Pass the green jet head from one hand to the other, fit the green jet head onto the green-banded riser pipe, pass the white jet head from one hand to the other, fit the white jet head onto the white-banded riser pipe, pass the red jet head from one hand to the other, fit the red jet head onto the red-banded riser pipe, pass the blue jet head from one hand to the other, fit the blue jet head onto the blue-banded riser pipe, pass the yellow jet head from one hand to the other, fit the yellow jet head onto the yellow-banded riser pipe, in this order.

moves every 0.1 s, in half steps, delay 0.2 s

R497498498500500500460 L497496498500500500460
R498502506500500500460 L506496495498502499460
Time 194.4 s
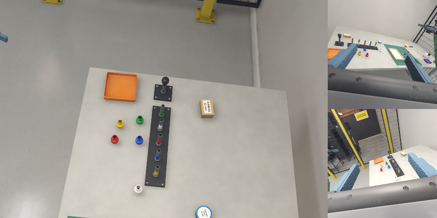C559 R492742300523507597597504477110e398829218 L401759447590507456457488410110e309865428

R501510518497500500460 L519498492498502499460
R507524543494500501460 L544500486494504498463
R511538567489500501468 L567500479491508495500
R514550589488500503500e514500541 L588502472488512496500e566500473
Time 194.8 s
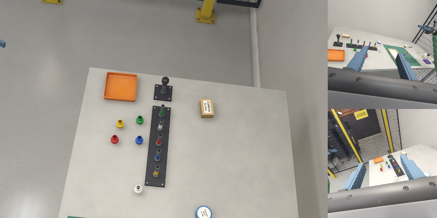C559 R493744305523509597597504477059e399829219 L405760446589506455456487411045e311865427

R515552595486500502500e516500548 L597502469486512495500e576498468
R514556599485500503500e516500551 L600502469486512495500e575498465
R513556597485500503500 L600502469486512495500e574494467
R512554595485500503500 L600500469486512495500e574492464
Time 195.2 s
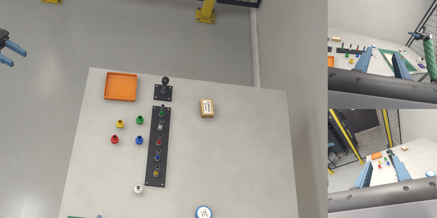C559 R497756324522519596597503477046e402829228 L425761440585498447448481417046e325865422

R512556598486502502500 L601500467485512493500e575490462
R514556599486502502500 L603502469485510493500e575488462
R513556597485500503500 L602502470486510495500e572486462
R514554599485500503500 L603502469486512495500e576480461
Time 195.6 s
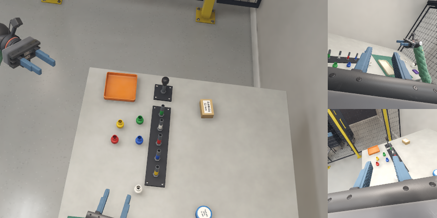C559 R500768345522529593597503476046e405829238 L446762435580489441440475424046e339863415

R513554597486500502500 L600502469486512495500e574478461
R515554595486502502500 L599502471485512496500e571476464
R515554598483502502500 L602500470484512495500e574472464
R514556599485500503500 L602500470485510493500e575470465
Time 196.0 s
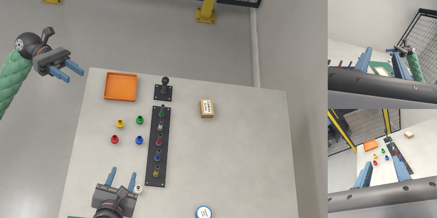C559 R503780365521539590597502476046e408826250 L468763429573480435432470433046e354859408

R515556598485500503500 L602502470486510495500e574466467
R513556597486500502500 L596502471488510496500e571462471
R513550597486502502500 L592500473486510495500e568460472
R513554597486502502500 L574500477488508496500e557466479
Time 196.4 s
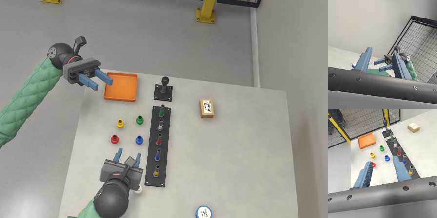C559 R507792386520549585597502476046e412821263 L489764423567470432426466442046e368852401

R513554594485502503500 L548498484492506497500e540474488
R512554598485500503500 L525496491e525482494
R513552597486500502500 L508496496
R513552597486500502500
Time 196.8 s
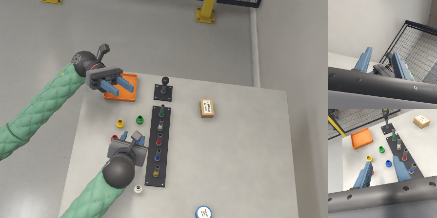C559 R510805407519558579597501475046e414814279 L501765420562464431422465448046e376848397

R513552594484502501500
R512554588486502502500
R512554575489502501500
R508548555
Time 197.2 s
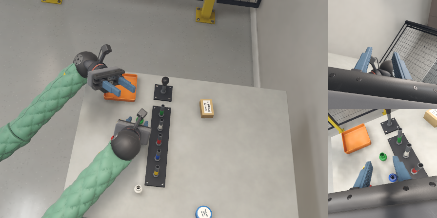C559 R513816427518566573597500475046e416803298 L502765420563464431422465448046e376847397

R503534532497500500500 L498496496
R500518513
R498502503
hold
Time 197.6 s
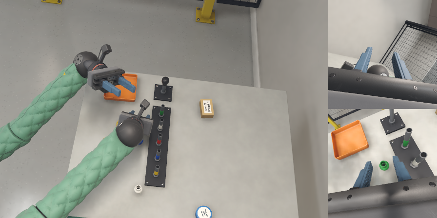C559 R515825436518569571597500475046e414797308 L502765420563464431422465448046e376847397

hold
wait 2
R498494496 L497494498
L496492495
hold
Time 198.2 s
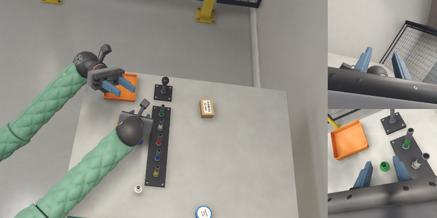C559 R515825436518569570597500475046e414797308 L502765420563464431422465448046e376847397

L496494495
hold
hold
R497502500
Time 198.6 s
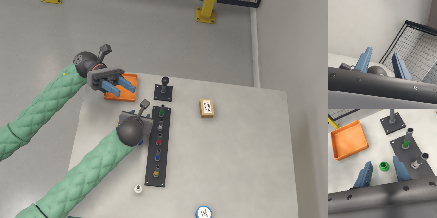C559 R515825436518569570597500475046e414797308 L501764420563464431422465448046e376847397

R498512503
R498522506
R498526506
R498520506
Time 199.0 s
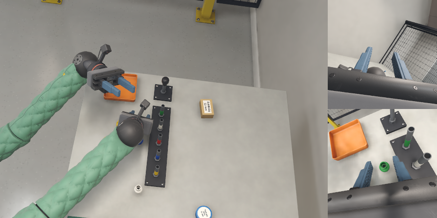C559 R515828437518569571597500475046e414796309 L501764420563464431422465448046e376847397

R498510503
R497502500
hold
hold
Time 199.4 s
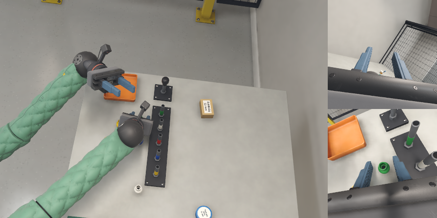C559 R515832438518569571597500475046e413796312 L501764420563464431422465448046e376847397

R496494495500500500460
R496494495500500500460
R495494496500500500460
R495496496500500500460
R497496498501500498477
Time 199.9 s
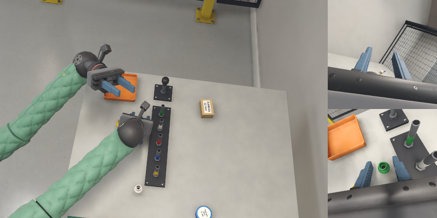C559 R515832438518569570597500475023e413796312 L501764420563464431422465448046e376847397

R498496496
R498494496
R496486495e498480526
R496474495500502503500
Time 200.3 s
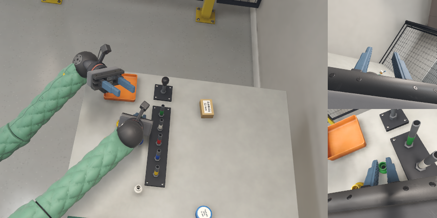C559 R515832438518568571597500475017e413796311 L501764420563464431422465448046e376847397

R496460489504504508500
R498448480510506513500
R498448470516510522500
R497452468519512528500
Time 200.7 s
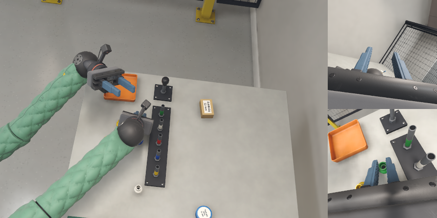C559 R516826436517567572596506473017e414797309 L501764420563464431422465448046e376847397

R500454464521514532500
R499458462521514532500 L498496499
R498458463522512530500
R499454462521514532500
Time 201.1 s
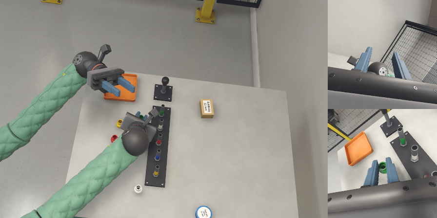C559 R516817430510560580590529466017e414801304 L501764420563464431422465448046e376847397

R499454462521514532500e497510498
R498454463521514532500
R499458462522514530500
R502454461522514530500
